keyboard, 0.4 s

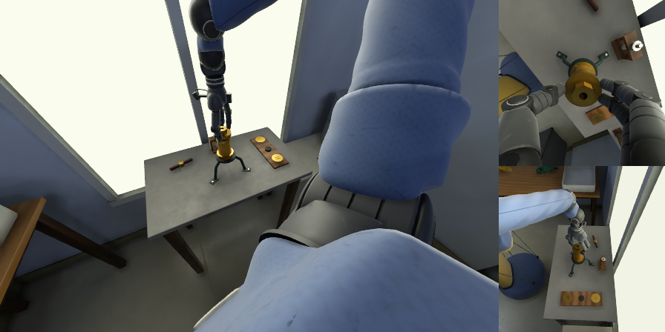R -111 380 576, 0 100 0, 14 0 99, 59, tips 0 -40 176, 15 41 178, -15 41 178. Base. Camera 608, 0 71 70, 100 0 0

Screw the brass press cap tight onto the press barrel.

> a1 f8 w1 x15
